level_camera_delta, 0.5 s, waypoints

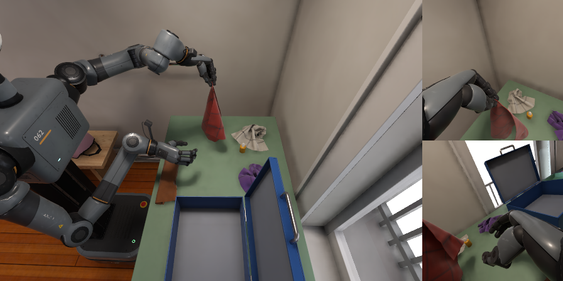R -105 668 535, 65 50 58, 67 0 -75, 44, tips 17 16 123, 26 77 125, 6 77 125, -15 78 121. L -11 465 700, 33 92 -21, -55 1 -83, 2, tips 15 -46 123, 24 -55 126, 6 -74 124, -15 -74 121. Base. Camera 825, -2 76 65, 100 2 0

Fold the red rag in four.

R499497501502510497501t500500500i500500500m500500500r500501500 L502498496498488497498t505486495i499512496m500500500r501501500 B500500500
